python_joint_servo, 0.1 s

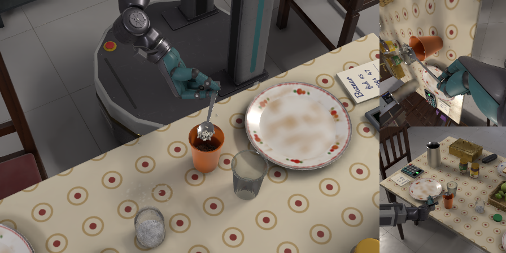R joints -56 74 31 63 -61 66, 212 589 119, -71 71 6, 19 26 -95, 0, tips 15 42 122, 24 56 121, 7 51 122, -8 29 64, -17 31 57. Torso joints 613. Camera 671 1319 1243, -27 -49 -83, -88 48 0
arm.servo_j([-0.979, 1.285, 0.031, 1.092, -1.068, 1.145])
arm.gripper.move(0.000)
arm.move_thumb(0.015, 0.042, 0.122)
arm.move_index(0.024, 0.056, 0.121)
arm.move_middle(0.007, 0.051, 0.122)
arm.move_ring(-0.008, 0.029, 0.064)
arm.move_little(-0.017, 0.031, 0.057)
torso.move(0.613)

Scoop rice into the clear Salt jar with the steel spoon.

arm.servo_j([-0.936, 1.307, 0.066, 1.070, -1.155, 1.132])
arm.move_thumb(0.018, 0.082, 0.094)
arm.move_index(0.021, 0.041, 0.117)
arm.move_middle(0.003, 0.026, 0.104)
arm.move_ring(-0.008, 0.029, 0.063)
arm.move_little(-0.016, 0.031, 0.058)
